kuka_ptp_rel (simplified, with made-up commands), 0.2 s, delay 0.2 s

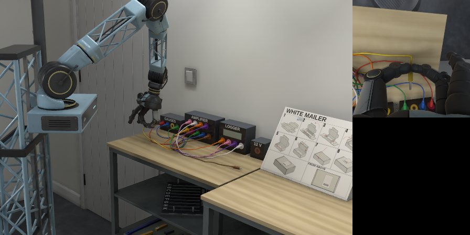R joints -25 50 36 110 -29 39 -57, 375 490 86, -22 -2 -98, -68 72 14, 0, tips 0 -12 158, 30 95 176, 0 8 160, -30 95 176. Torso joints 657. Base. Camera 548 -1797 757, -1 97 -26, 100 1 1

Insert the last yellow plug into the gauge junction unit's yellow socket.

PTP_REL {A1 -1.54, A2 3.29, A3 -0.03, A4 -7.01, A5 0.27, A6 3.64, A7 -1.55}
